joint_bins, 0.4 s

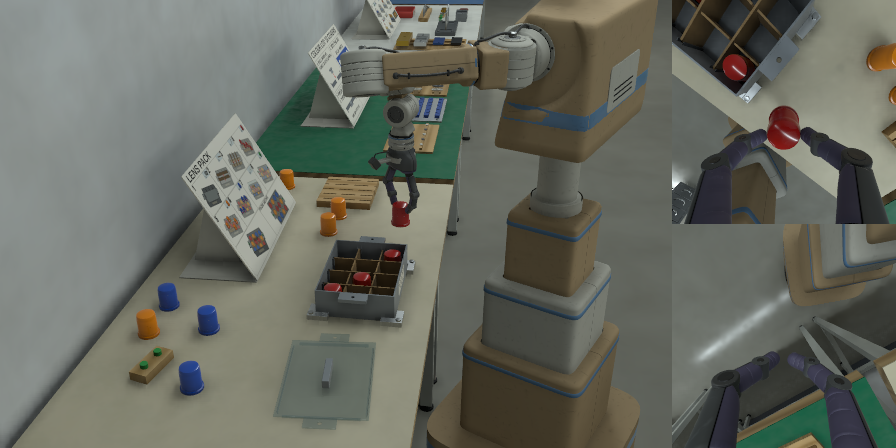R joints 90 54 -122 129 -64 -20 83, 250 -323 95, 0 1 -100, 21 98 1, 8, tips 0 -13 146, 0 12 146. L joints 92 47 -113 129 -71 -13 -30, 277 286 130, 0 -1 -100, 94 -34 1, 37, tips 0 27 146, 0 -27 147. Torso joints 592. Base. Camera -596 1677 933, 54 -70 -46, -80 -59 -4

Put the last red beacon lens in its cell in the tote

128 128 128 128 128 128 128 17 128 128 128 128 128 128 140 198 114 113 133 134 42 45 128 128 128 128 128 128 128 128 128 128
